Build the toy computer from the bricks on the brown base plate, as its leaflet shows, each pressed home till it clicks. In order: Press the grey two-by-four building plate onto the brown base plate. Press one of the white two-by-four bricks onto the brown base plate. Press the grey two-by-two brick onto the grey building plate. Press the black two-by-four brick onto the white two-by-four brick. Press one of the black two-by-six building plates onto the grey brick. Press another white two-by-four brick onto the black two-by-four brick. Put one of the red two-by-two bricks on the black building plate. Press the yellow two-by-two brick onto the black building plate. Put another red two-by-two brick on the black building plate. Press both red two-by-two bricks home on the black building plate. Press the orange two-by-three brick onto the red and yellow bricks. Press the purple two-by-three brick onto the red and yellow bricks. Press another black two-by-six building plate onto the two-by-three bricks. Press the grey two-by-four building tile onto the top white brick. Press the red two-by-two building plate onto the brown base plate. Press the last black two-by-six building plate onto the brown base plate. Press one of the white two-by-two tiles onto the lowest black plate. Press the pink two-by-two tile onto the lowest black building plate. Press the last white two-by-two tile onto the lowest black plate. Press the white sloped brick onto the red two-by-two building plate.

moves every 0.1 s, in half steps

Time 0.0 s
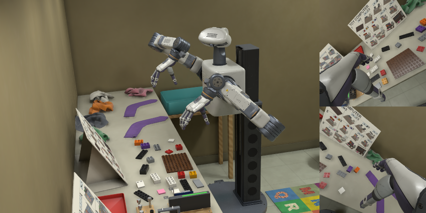C520 R497653771500600500401500484096t515488623i521606624m504606625r487607622l472604602e491613852 L529676679500600500599500516096t515512623i521394624m504394625r487393622l472396602e613682670

hold
R500498500 L500498500
R500492500e500492500 L500492500e500492500
R500482500e500482500 L500482500e500482500
R500472500e500472500 L500474500e501472502
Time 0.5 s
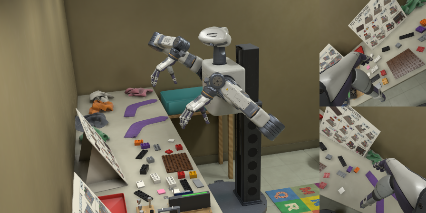C520 R497652771500600500401500484096t515488623i521606624m504606625r487607622l472604602e491611852 L529674679500600500599500516096t515512623i521394624m504394625r487393622l472396602e613681670

R500466500e500464500 L500466500e501464502
R500458500e500456500 L500458500e500458500
R500450500e500452500 L500448500e496452498
R500442500e503450500 L500442500e495448497
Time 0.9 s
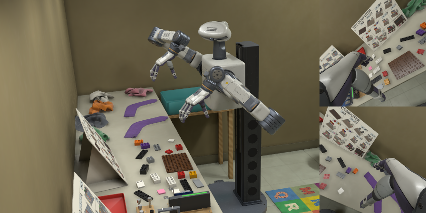C520 R497644771500600500401500484096t515488623i521606624m504606625r487607622l472604602e491603852 L529666679500600500599500516096t515512623i521394624m504394625r487393622l472396602e612673670

R500444500e503450500 L500444500e495448497
R500450500e500452500 L500450500e499452498
R500452500e500452500 L500452500e500452500
R500452500e500452500 L500452500e500452500
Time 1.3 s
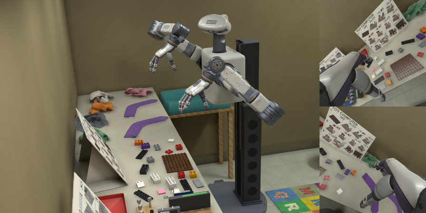C520 R497633771500600500401500483096t515488623i521606624m504606625r487607622l472604602e491594852 L529656679500600500599500516096t515512623i521394624m504394625r487393622l472396602e612663669

R500452500e500452500 L500452500e500452500
R500456500e500454500 L500454500e501454502
R500454500e500454500 L500454500e500454500
R500456500e500454500 L500456500e501454502
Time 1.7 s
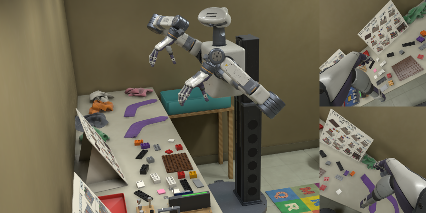C520 R497624771500600500401500484096t515488623i521606624m504606625r487607622l472604602e491584852 L529646679500600500599500516096t515512623i521394624m504394625r487393622l472396602e612654669

R500452500e500454500 L500454500e500454500
R500454500e500454500 L500454500e500454500
R500456500e500456500 L500456500e500456500
R500458500e500456500 L500456500e501456502
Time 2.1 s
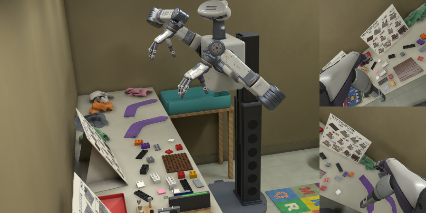C520 R497615771500600500401500484096t515488623i521606624m504606625r487607622l472604602e491575852 L529637679500600500599500516096t515512623i521394624m504394625r487393622l472396602e612645669

R500454500e500454500 L500454500e500454500
R500454500e500454500 L500454500e501454502
R500452500e500454500 L500454500e500454500
R500456500e500454500 L500456500e501456502
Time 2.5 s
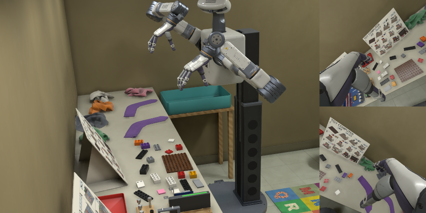C520 R497606771500600500401500484096t515488623i521606624m504606625r487607622l472604602e491566852 L529628679500600500599500516096t515512623i521394624m504394625r487393622l472396602e612636669

R500456500e500454500 L500456500e501454502
R500456500e500454500 L500456500e501454502
R500452500e500454500 L500452500e499452498
R500454500e500456500 L500454500e499454498
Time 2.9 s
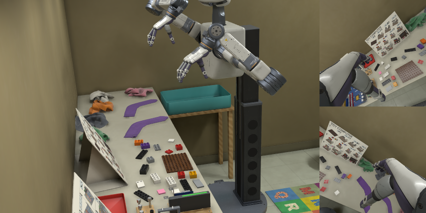C520 R497597771500600500401500484096t515488623i521606624m504606625r487607622l472604602e491557852 L529620679500600500599500516096t515512623i521394624m504394625r487393622l472396602e612627669

R500456500e500456500 L500454500e500456500
R500458500e500456500 L500458500e501456502
R500456500e500454500 L500456500e500456500
R500454500e500454500 L500454500e500454500
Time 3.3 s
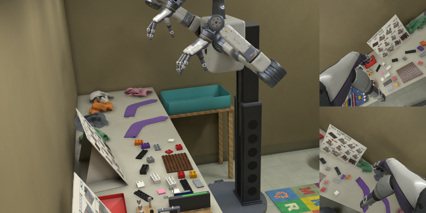C520 R497588771500600500401500484096t515488623i521606624m504606625r487607622l472604602e491549852 L529611679500600500599500516096t515512623i521394624m504394625r487393622l472396602e612618669

R500454500e500454500 L500454500e500454500
R500458500e499456498 L500458500e504456502
R500466500e497458500 L500466500e507460505
R500476500e497468500 L500476500e507470505
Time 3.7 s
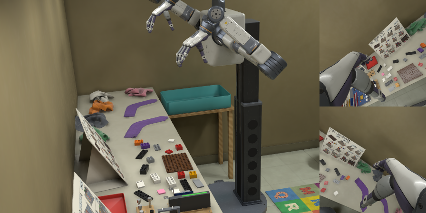C520 R497580771500600500401500484096t515488623i521606624m504606625r487607622l472604602e491540852 L529603679500600500599500516096t515512623i521394624m504394625r487393622l472396602e612609669

R500486500e499482498 L500486500e503484503
hold
hold
hold
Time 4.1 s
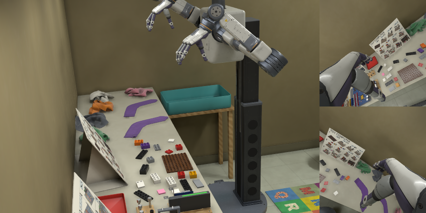C520 R497579771500600500401500484096t515488623i521606624m504606625r487607622l472604602e491538852 L529601679500600500599500516096t515512623i521394624m504394625r487393622l472396602e613607670

hold
hold
B500501500
B500505500
B500513500
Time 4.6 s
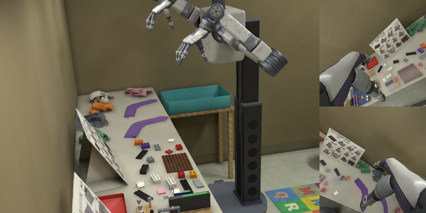C520 R497578771500600500401500484096t515488623i521606624m504606625r487607622l472604602e491538852 L529601679500600500599500516096t515512623i521394624m504394625r487393622l472396602e613607669

B500522500
B500531500
B499539500
B499546500
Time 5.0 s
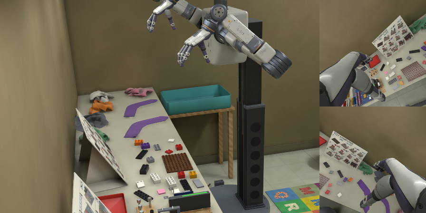C520 R499578759500600500401500484096t515488623i521606624m504606625r487607622l472604602e493538840 L531601667500600500599500516096t515512623i521394624m504394625r487393622l472396602e615607657

B500552501
B500558501
B499562500
B500567500
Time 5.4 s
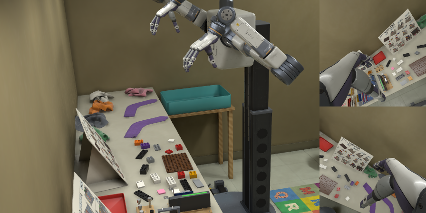C520 R503578735500600500401500483096t515488623i521606624m504606625r487607622l472604602e497538816 L535601644500600500599500517096t515512623i521394624m504394625r487393622l472396602e619607634

B500570500
B499572501
B499574500
B500573500
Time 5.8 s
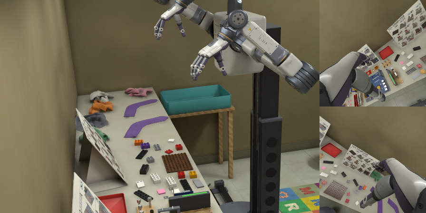C520 R509578705500600500401500483096t515488623i521606624m504606625r487607622l472604602e502538786 L541601614500600500599500517096t515512623i521394624m504394625r487393622l472396602e625607604

B500572500
B499568501
B499567501
B500562500
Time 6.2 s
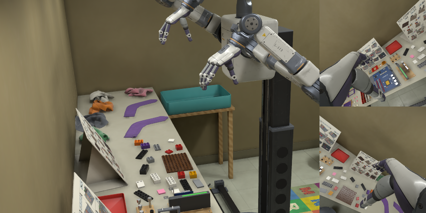C520 R514578676500600500401500483096t515488623i521606624m504606625r487607622l472604602e507538757 L546601584500600500599500517096t515512623i521394624m504394625r487393622l472396602e630607575

B500557500
B500550500
B500544501
B500537500
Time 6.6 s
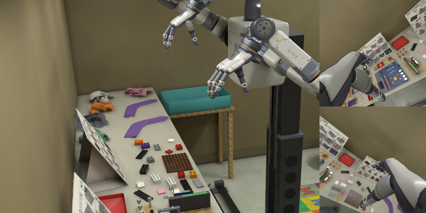C520 R518578653500600500401500483096t515488623i521606624m504606625r487607622l472604602e511538735 L550601562500600500599500517096t515512623i521394624m504394625r487393622l472396602e634607553

B500530500
B500521500
B500512500
hold
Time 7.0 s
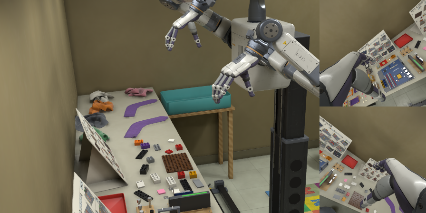C520 R520578643500600500401500483096t515488623i521606624m504606625r487607622l472604602e513538726 L552601552500600501599500517096t515512623i521394624m504394625r487393622l472396602e635607544

hold
hold
hold
hold
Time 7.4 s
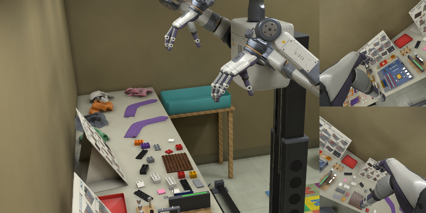C520 R519578645500600500401500483096t515488623i521606624m504606625r487607622l472604602e513538726 L551601554500600500599500517096t515512623i521394624m504394625r487393622l472396602e635607544

hold
hold
hold
hold
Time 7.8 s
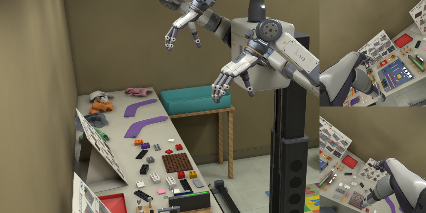C520 R519578644500600500401500483096t515488623i521606624m504606625r487607622l472604602e513538726 L552601553500600500599500517096t515512623i521394624m504394625r487393622l472396602e635607544

hold
R503502497499500498500
R506506495496500493500
R512512493493500485500
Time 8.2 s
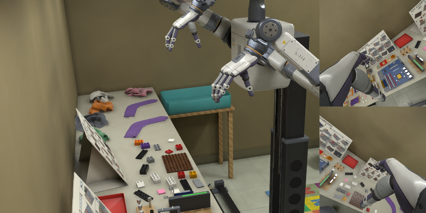C520 R520579644502600499401502483096t515488623i521606624m504606625r487607622l472604602e512538726 L552601553500600500599500517096t515512623i521394624m504394625r487393622l472396602e635607544

R516516491488500479500
R522520489484500472500
R530524486482500466500e479536512
R537522482480500457500e476542515
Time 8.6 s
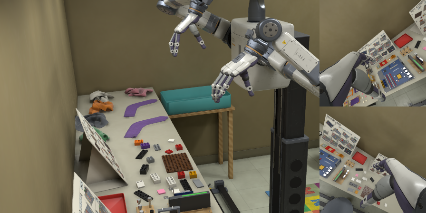C520 R525582642519598490403517482096t515488623i521606624m504606625r487607622l472604602e509544727 L552601553500600500599500517096t515512623i521394624m504394625r487393622l472396602e635607544

R544520478475502448500e473552518
R552514477471506441500e470562520
R553506479470508434500e470572523
R554494483471512428500e471580524
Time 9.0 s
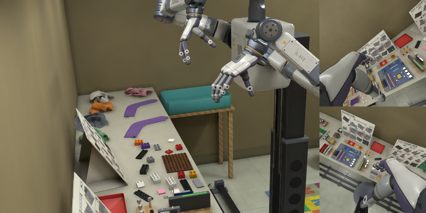C520 R536585637553580472415549479096t515488623i521606624m504606625r487607622l472604602e503555731 L552601553500600500599500517096t515512623i521394624m504394625r487393622l472396602e635607544

R552480485470514421500e473586528
R548466486469518414500e477594532
R538452489471520407500e483598533
R523440496475522398500e488606536
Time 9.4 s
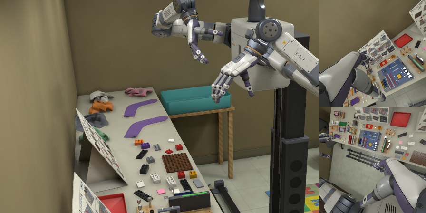C520 R547577633582532452451583473096t515488623i521606624m504606625r487607622l472604602e499573737 L552601553500600500599500517096t515512623i521394624m504394625r487393622l472396602e635607544

R503428503475524393500e495608541
R478422511477526386500e505616546
R450420518482528382500e513620544
R424426527485526377500e523620546
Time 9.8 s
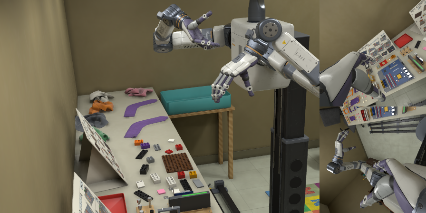C520 R543559634570464438514592463096t515488623i521606624m504606625r487607622l472604602e499594745 L552601553500600500599500517096t515512623i521394624m504394625r487393622l472396602e635607544

R399438535488526374500e533618548
R375458545490524373500e542614551
R355480554490522370500e552610553
R338510563490520367500
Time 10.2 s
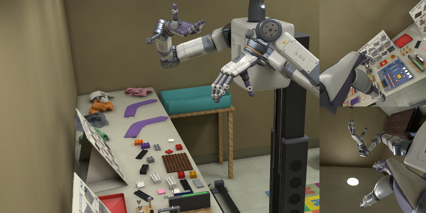C520 R518549642508424435571550451096t515488623i521606624m504606625r487607622l472604602e506616755 L552601553500600500599500517096t515512623i521394624m504394625r487393622l472396602e635607544

R332542571490520367500
R333574578490518367500
R342604583489518368500
R359630584488516371500
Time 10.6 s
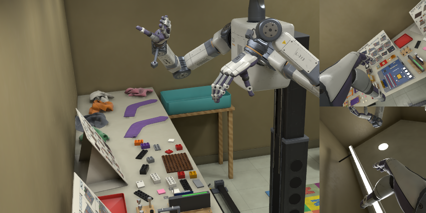C520 R483562657438447442577476440096t515488623i521606624m504606625r487607622l472604602e521633765 L552601553500600500599500517096t515512623i521394624m504394625r487393622l472396602e635607544

R377654587488516374500
R401670591486516378500
R427682590487518383500
R451690591488522387500
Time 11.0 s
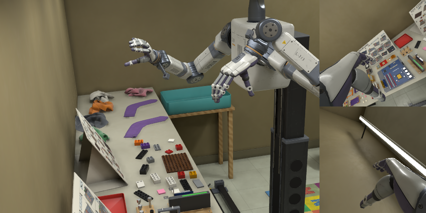C520 R462596674412508452526425439096t515488623i521606624m504606625r487607622l472604602e538642776 L552601553500600500599500517096t515512623i521394624m504394625r487393622l472396602e635607544

R472688591489524394500
R489686596492528400500e582516538
R501682601495532407500e576510535
R514674603502534415500e570506530
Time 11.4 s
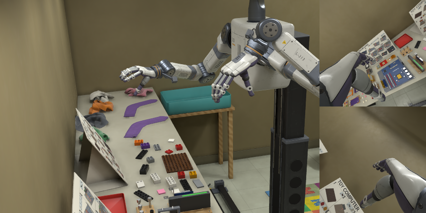C520 R459634693430562464462425445096t515488623i521606624m504606625r487607622l472604602e553645784 L552601553500600500599500517096t515512623i521394624m504394625r487393622l472396602e635607544

R522668610505536422500e564502527
R530654613509536430500e559498524
R537640615511536436500e552496522
R543624613515536443500e547496518
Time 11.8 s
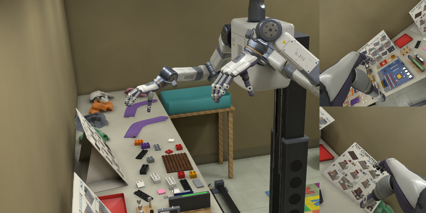C520 R466667716462590481420457458096t515488623i521606624m504606625r487607622l472604602e565644789 L552601553500600500599500517096t515512623i521394624m504394625r487393622l472396602e635607544

R545606603514532452500e540496513
R544590593515528459500e533494511
R543572582512524464500e527494511
R538556567511520470500e522496508
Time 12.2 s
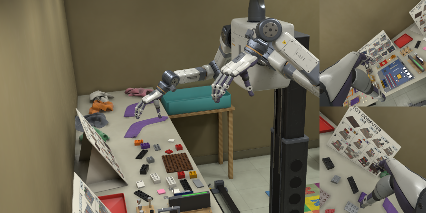C520 R475685735488599495405487473096t515488623i521606624m504606625r487607622l472604602e573643792 L552601553500600500599500517096t515512623i521394624m504394625r487393622l472396602e635607544

R532542554509516477500
R524528538507512484500
R512516521
R506506508502502496500
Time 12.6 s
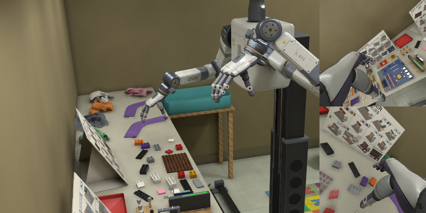C520 R481692744500600499402499481096t515488623i521606624m504606625r487607622l472604602e575642793 L552601553500600500599500517096t515512623i521394624m504394625r487393622l472396602e635607544

R501502502
hold
hold
hold
Rm500499500
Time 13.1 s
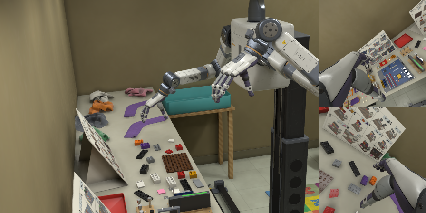C520 R481692744500600500402500481096t515488623i521606624m504606625r487607622l472604602e575642793 L552601553500600500599500517096t515512623i521394624m504394625r487393622l472396602e635607544

Ri498500500m500485500r500492501l500499501
Ri496500500m500453485r500462496l502480507
Ri495500500m501445465r502437471l505448498
Rm502459453r502447450l507438471
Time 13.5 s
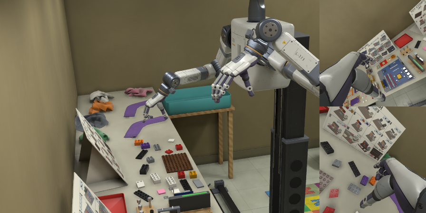C520 R481692744500600500402500481076t515488623i517605624m505553600r488552605l475565607e575642793 L552601553500600500599500517096t515512623i521394624m504394625r487393622l472396602e635607544

Ri498500500m502483465r502475452l505460452
Rr501496473l502487464
Rm501499495l500500483
hold
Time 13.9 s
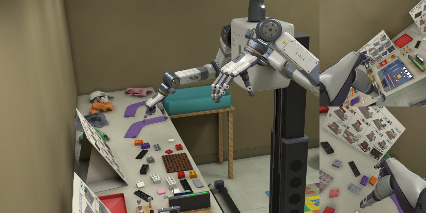C520 R481692744500600500402500481072t515488623i515605624m506544575r490540567l478538562e575642793 L552601553500600500599500517096t515512623i521394624m504394625r487393622l472396602e635607544

R500510500t500511501i500489501m500500499r500500499l500501497
R502526499
R502550499t500513500i500487500
R502572499t500510496i500487489
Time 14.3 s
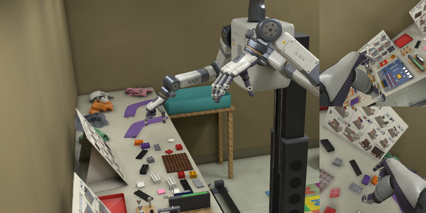C520 R481698744500600500402500481051t515501624i515591625m506544574r490540566l478539560e576644792 L552601553500600500599500517096t515512623i521394624m504394625r487393622l472396602e635607544

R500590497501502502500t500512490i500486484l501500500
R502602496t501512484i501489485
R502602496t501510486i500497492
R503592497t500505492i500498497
